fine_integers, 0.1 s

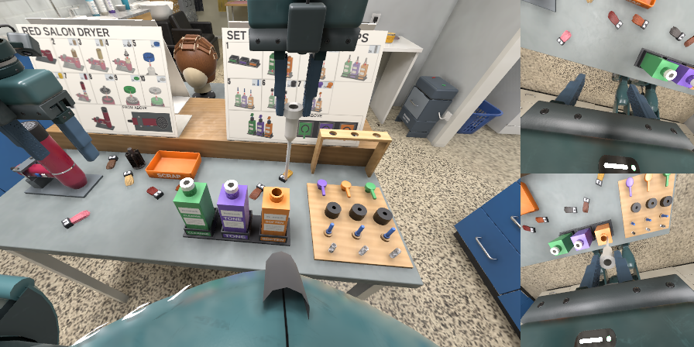R 376 -16 332, 1 -2 -100, 0 -100 2, 26. L 331 351 257, 1 0 -100, 6 -100 0, 76. Base. Head 5 46. Camera 109 7 466, 69 6 -72, 9 -100 0
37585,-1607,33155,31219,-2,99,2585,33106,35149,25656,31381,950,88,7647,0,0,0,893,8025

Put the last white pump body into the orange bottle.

36517,-376,32550,31326,85,78,1194,33115,35140,25659,31379,949,90,7647,-18,-19,0,896,8025
